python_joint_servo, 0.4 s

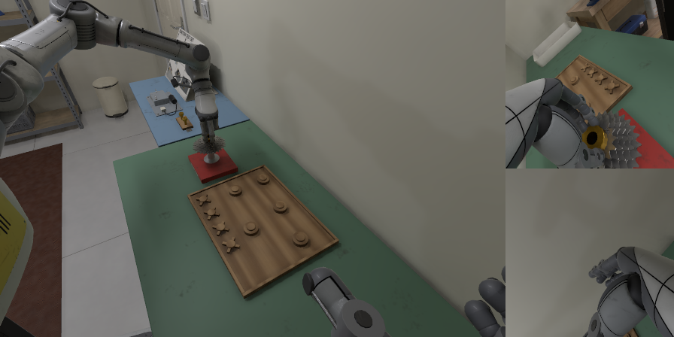R joints 17 97 -18 123 -27 12 -136, 535 -232 507, 14 99 -3, 94 -14 -31, 104, tips 9 -10 133, 25 112 135, 7 113 135, -11 113 131. L joints 38 95 -58 93 137 -66 -94, 461 541 136, 1 0 -100, -7 100 0, 30, tips 15 -27 134, 26 -72 135, 6 -74 135, -12 -47 60. Torso joints 768. Base. Camera 428 -276 654, 17 75 -64, 97 -25 -3
right.servo_j([0.293, 1.696, -0.314, 2.149, -0.464, 0.212, -2.376])
right.gripper.move(0.104)
right.move_thumb(0.009, -0.010, 0.133)
right.move_index(0.025, 0.112, 0.135)
right.move_middle(0.007, 0.113, 0.135)
right.move_ring(-0.011, 0.113, 0.131)
left.servo_j([0.668, 1.653, -1.007, 1.623, 2.388, -1.147, -1.647])
left.gripper.move(0.030)
left.move_thumb(0.015, -0.027, 0.134)
left.move_index(0.026, -0.072, 0.135)
left.move_middle(0.006, -0.074, 0.135)
left.move_ring(-0.012, -0.047, 0.060)
torso.move(0.768)
base.move(0.000, 0.000, 0.000)

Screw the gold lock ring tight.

right.servo_j([0.295, 1.699, -0.312, 2.148, -0.462, 0.214, -2.374])
left.servo_j([0.830, 1.458, -1.043, 1.518, 2.133, -1.683, -2.184])
left.gripper.move(0.015)
left.move_thumb(0.016, -0.055, 0.125)
left.move_index(0.024, -0.057, 0.131)
left.move_middle(0.006, -0.060, 0.131)
torso.move(0.766)
